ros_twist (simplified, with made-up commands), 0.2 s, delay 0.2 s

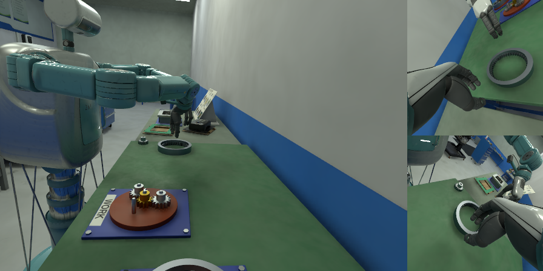R 486 -61 991, -1 -2 -100, -19 98 -2, 36, tips 15 21 124, 23 73 125, 6 73 125. L 523 169 988, 1 -2 -100, -63 77 -3, 31, tips 15 -24 124, 24 -70 126, 6 -70 125. Base. Camera 493 -936 1231, 12 96 -27, 99 -11 7

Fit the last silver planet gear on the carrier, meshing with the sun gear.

right_twist: {linear: {x: -0.160, y: 0.174, z: -0.004}, angular: {x: 0.00, y: -0.02, z: -0.56}}
right_gripper: {position: 0.040}
right_thumb: {thumb_x: 0.000, thumb_y: 0.000, thumb_z: 0.000}
right_index: {index_x: 0.000, index_y: 0.000, index_z: 0.000}
right_middle: {middle_x: 0.000, middle_y: 0.000, middle_z: 0.000}
left_twist: {linear: {x: -0.056, y: -0.071, z: -0.010}, angular: {x: -0.18, y: -0.12, z: -0.66}}
left_gripper: {position: 0.031}
left_thumb: {thumb_x: 0.000, thumb_y: 0.000, thumb_z: 0.000}
left_index: {index_x: 0.000, index_y: 0.000, index_z: 0.000}
left_middle: {middle_x: 0.000, middle_y: 0.000, middle_z: 0.000}
cmd_vel: {linear: {x: 0.000, y: 0.000}, angular: {z: 0.00}}
